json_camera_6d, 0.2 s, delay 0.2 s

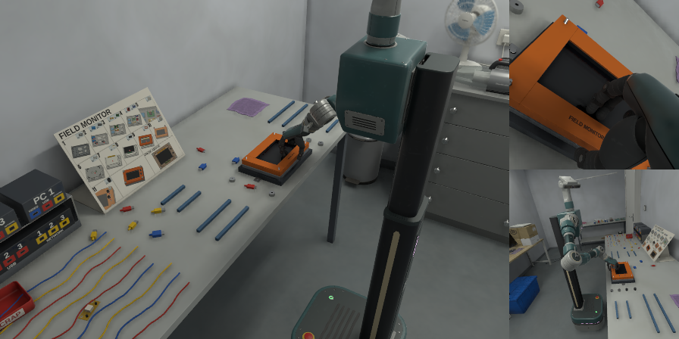R 140 -56 1595, 2 83 56, -85 -28 44, 43, tips 15 18 124, 23 76 125, 6 76 125, -10 41 66, -21 39 60. Base. Camera 1715, -2 -82 -57
{"arm": {"position": [0.140, -0.056, 1.595], "rotation": [-0.523, 0.488, -0.699, -0.852, -0.283, 0.440], "gripper": 0.043, "thumb": [0.015, 0.018, 0.124], "index": [0.023, 0.076, 0.125], "middle": [0.006, 0.076, 0.125], "ring": [-0.010, 0.041, 0.066], "little": [-0.021, 0.039, 0.060]}, "base": [0.000, 0.000, 0.000]}

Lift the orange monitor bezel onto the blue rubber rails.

{"arm": {"position": [0.141, -0.055, 1.595], "rotation": [-0.523, 0.488, -0.699, -0.852, -0.282, 0.440], "gripper": 0.033, "thumb": [0.015, 0.024, 0.124], "index": [0.023, 0.071, 0.125], "middle": [0.006, 0.071, 0.125], "ring": [-0.010, 0.041, 0.065], "little": [-0.021, 0.039, 0.059]}, "base": [0.000, 0.000, 0.000]}
